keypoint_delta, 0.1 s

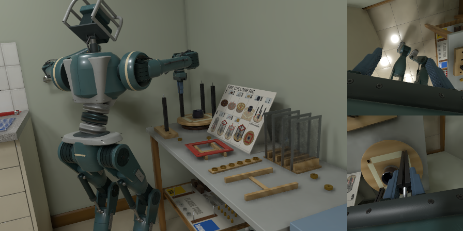R 23 279 1838, 0 100 0, -35 0 94, 20. L -478 181 1844, 0 100 0, 99 0 -13, 91. Base. Camera 1251, -2 23 97, 100 8 0

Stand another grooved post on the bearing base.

R500504500493500519507500481 L500500500 B500500500
